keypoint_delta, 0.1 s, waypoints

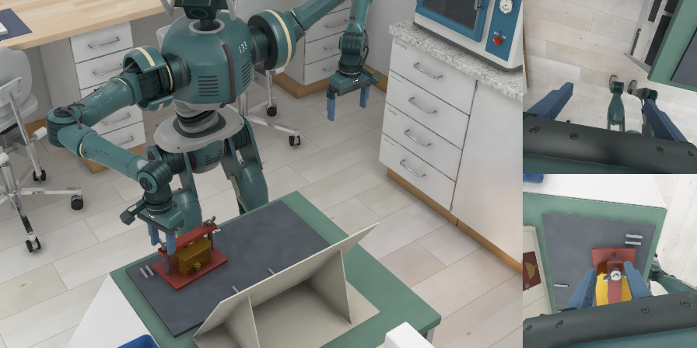R -250 1156 1238, -1 100 0, -80 -1 61, 44. L 239 1060 1698, 0 100 0, -82 0 -57, 110. Base. Camera 1297, -1 61 80, 100 1 0

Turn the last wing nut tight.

R525500522499500506501500494 L500500500 B499500500
